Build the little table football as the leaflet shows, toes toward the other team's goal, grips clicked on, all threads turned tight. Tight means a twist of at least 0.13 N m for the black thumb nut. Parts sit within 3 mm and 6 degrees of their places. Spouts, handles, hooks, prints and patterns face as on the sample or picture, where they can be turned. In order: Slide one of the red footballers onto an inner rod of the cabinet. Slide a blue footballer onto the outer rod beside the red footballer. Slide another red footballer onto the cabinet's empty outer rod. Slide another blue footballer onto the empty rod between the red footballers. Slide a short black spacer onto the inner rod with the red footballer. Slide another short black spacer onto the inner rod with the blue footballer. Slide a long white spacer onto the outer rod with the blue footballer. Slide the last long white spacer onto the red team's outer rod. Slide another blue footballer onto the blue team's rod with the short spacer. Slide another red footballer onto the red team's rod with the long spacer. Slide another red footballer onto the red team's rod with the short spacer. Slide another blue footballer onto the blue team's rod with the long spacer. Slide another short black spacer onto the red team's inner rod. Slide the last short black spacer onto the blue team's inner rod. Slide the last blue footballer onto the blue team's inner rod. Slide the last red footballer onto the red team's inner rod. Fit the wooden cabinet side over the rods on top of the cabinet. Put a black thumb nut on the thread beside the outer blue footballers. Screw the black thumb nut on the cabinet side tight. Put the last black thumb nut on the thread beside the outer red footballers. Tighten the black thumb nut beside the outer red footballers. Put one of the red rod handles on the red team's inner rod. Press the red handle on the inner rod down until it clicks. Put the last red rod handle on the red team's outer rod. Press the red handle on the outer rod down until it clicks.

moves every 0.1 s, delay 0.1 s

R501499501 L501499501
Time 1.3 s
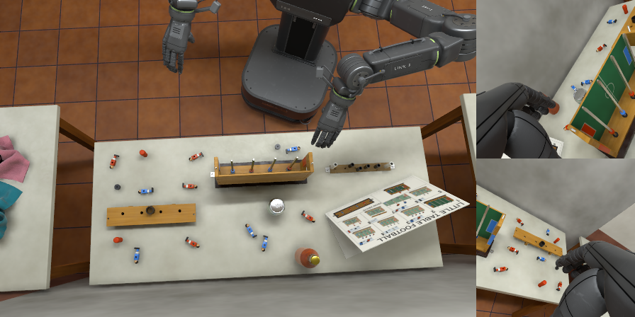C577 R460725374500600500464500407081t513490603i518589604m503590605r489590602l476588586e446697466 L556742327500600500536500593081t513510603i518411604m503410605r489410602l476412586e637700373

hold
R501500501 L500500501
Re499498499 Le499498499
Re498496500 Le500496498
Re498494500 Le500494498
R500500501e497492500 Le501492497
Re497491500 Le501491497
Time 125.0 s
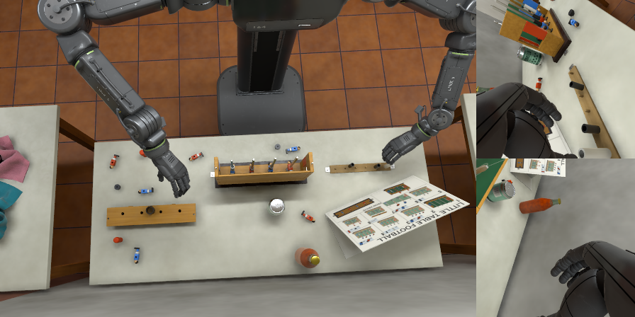C577 R452739285475582449589500455051t512508604i518571605m503571605r490571603l477573592e399678373 L632799319509594467595501530042t513488604i518434605m503433606r489433602l477431592e647712396

hold
hold
hold
hold
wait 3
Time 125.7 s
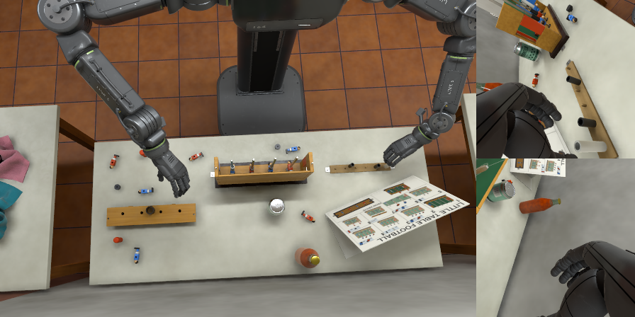C577 R452739285475582449589500455051t512508604i518571605m503571605r490571603l477573592e399678373 L633800319510594467595500530042t513488604i518434605m503433606r489433602l477431592e647712395

hold
L500509497500499500500t500495500i500505500m500505500r500505500l500505500
L502518494
L503527491t500495500i500505500m500506500r500505500l500505500
L504528490t500496500i500505500m500506500r500505500l500505500
L503526492t500496500i500505500m500506500l500505500
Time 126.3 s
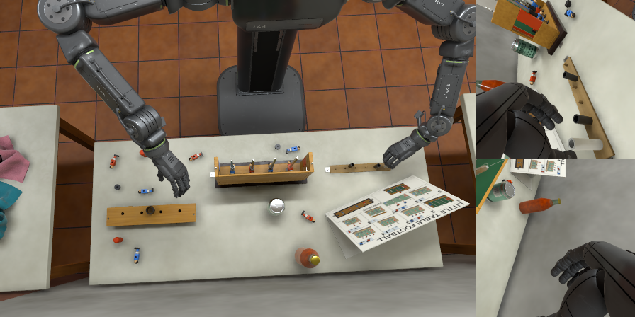C577 R452739285475582449589500455051t512508604i518571605m503571605r490571603l477573592e399678373 L634806317510594468595501531032t513483605i518439605m503439606r489438602l477437592e643719392

L502520494t500496500i500505500m500506500r500504500l500505500
L501512497t500496500i500505500m500506500r500504500l500505500
Lt500495500i500505500m500506500r500504500l500505500
Lt500495500i500505500m500506500r500504500l500505500
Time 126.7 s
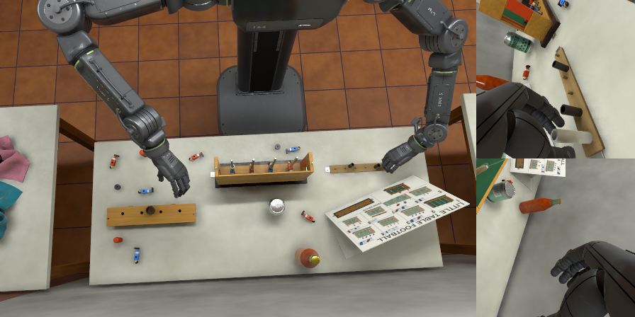C577 R452739285475582449589500455051t512508604i518571605m503571605r490571603l477573592e399678373 L634812315510594468595501531022t513479605i518444605m503445606r489443602l477442592e639723389

Lt500495500i500505500m500506500r500504500l500505500
Lt500495500i500506500m500506500r500504500l500505500
Lt500495500i500506500m500506500r500504500l500505500
Lt500498499i500502499m500501499r500506500l500506500
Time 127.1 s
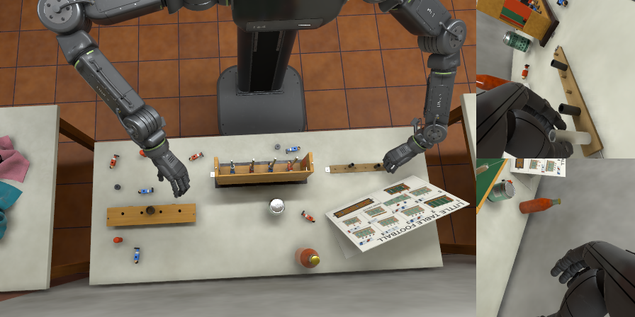C577 R452739285475582449589500455051t512508604i518571605m503571605r490571603l477573592e399678373 L634813314510594468595500531010t513474605i518450606m503453606r489448602l477449592e639724388

Lt501493498i500503498m500501499r500509500l500506500
Lt501488496i499506497m500501498
Lt501486495i499507497m500503498
Lt501488496i499508497
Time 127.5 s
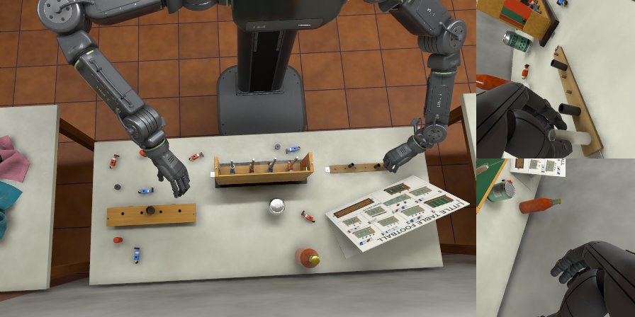C577 R452739285475582449589500455051t512508604i518571605m503571605r490571603l477573592e399678373 L634813314510594468595500531007t513472604i518451605m503455605r489456602l476456592e639724388

Lt501488496i500509497m500504498r500501500l500501500
L500497500i500510497
L500491500
L499485501498500499500
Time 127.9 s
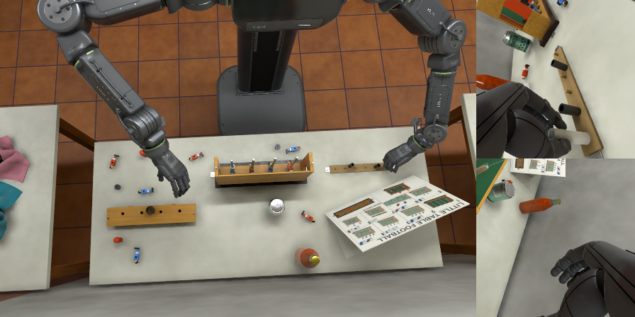C577 R452739285475582449589500455051t512508604i518571605m503571605r490571603l477573592e399678373 L634812314510594468595500531006t513471604i518451605m503455605r489458602l476457592e640723389

L498480502495500498500
L495477502490499496500
L488476502484500495500
L478474502480500494500
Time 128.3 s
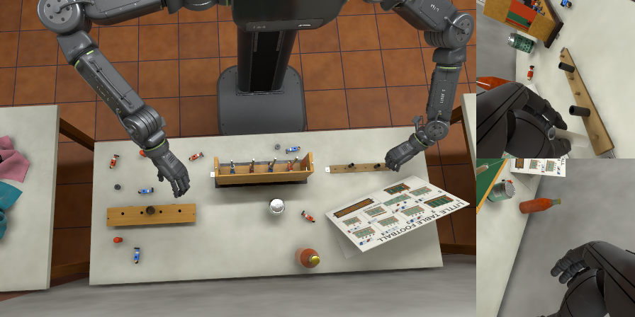C577 R452739285475582449589500455051t512508604i518571605m503571605r490571603l477573592e399678373 L634807314512592463595500532006t512471604i518451606m503455605r489458602l476457592e643719392

L466470502478501493500
L457466501480502493500
L449463501482504495500
L445462499485505497500
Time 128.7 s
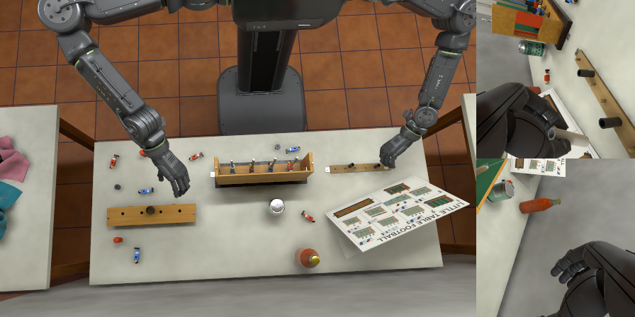C577 R452739285475582449589500455051t512508604i518571605m503571605r490571603l477573592e399678373 L623796314520579442595499531006t512471604i518451606m503455605r489458602l476457592e647713402

L442461498488506498500
L441461497491506499500
L443462498494506500500
L444463499497505501500
